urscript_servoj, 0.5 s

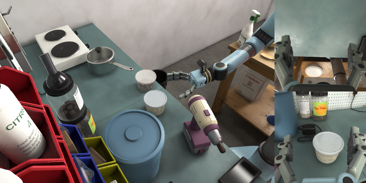R joints -16 19 103 -64 -21 -100, 490 -404 160, 95 -29 -12, -29 -96 6, 104. L joints 49 0 54 0 -103 0, 614 242 169, 0 0 -100, 0 -100 0, 104. Torso joints 680. Camera 927 56 789, -34 -61 -72, -84 54 -6
servoj([-0.2844, 0.3236, 1.8005, -1.1086, -0.3723, -1.7435]) # right
rq_move(0) # right
servoj([0.8532, 0.0004, 0.9509, 0.0000, -1.8033, 0.0000]) # left
rq_move(0) # left
set_torso([0.680])

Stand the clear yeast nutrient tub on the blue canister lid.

servoj([-0.3033, 0.1838, 1.7700, -1.0825, -0.5393, -1.6891]) # right
servoj([0.8536, 0.0004, 0.9499, 0.0003, -1.8029, 0.0000]) # left
